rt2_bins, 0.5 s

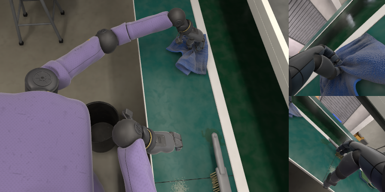R 523 -4 944, 0 0 -100, 100 0 0, 83, tips 17 -11 104, 26 92 107, 7 92 107. L 763 485 769, 0 0 -100, -100 6 0, 2, tips 17 -28 105, 26 -45 107, 7 -45 107. Camera 415 -280 1767, 9 48 -87, 99 -13 3

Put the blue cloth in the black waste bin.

0 128 128 128 128 128 128 0 128 128 128 128 128 128 128 128 128 120 166 129 128 128 128 255 128 128 128 128 128 128 128 128 128
